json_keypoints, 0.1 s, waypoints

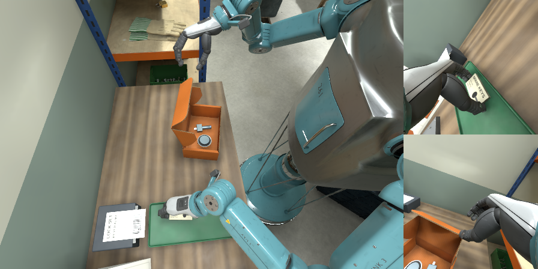R 530 -93 287, 18 43 -89, 98 2 21, 40, tips 15 19 125, 22 75 125, 4 75 125. L 511 302 19, -1 14 -99, -99 -12 -1, 74, tips 15 -2 124, 21 -90 125, 4 -92 125. Base. Camera 449 376 684, 4 -49 -87, -99 -12 2
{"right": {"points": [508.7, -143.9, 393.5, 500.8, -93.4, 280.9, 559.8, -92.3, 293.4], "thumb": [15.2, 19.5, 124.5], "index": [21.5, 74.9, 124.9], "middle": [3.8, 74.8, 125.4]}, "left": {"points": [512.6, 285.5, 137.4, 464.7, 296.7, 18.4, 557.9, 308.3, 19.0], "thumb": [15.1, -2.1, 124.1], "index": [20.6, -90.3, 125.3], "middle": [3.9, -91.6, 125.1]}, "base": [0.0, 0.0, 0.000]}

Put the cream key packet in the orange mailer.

{"right": {"points": [508.5, -143.2, 392.5, 501.5, -92.3, 279.8, 561.1, -91.3, 293.1], "thumb": [15.6, 18.7, 124.0], "index": [21.5, 75.5, 125.1], "middle": [4.5, 75.1, 124.9]}, "left": {"points": [511.8, 285.4, 156.3, 471.7, 298.2, 37.6, 547.7, 306.6, 37.4], "thumb": [16.0, -17.1, 124.1], "index": [20.6, -79.4, 125.0], "middle": [4.1, -84.9, 125.2]}, "base": [-0.1, -0.2, 0.000]}
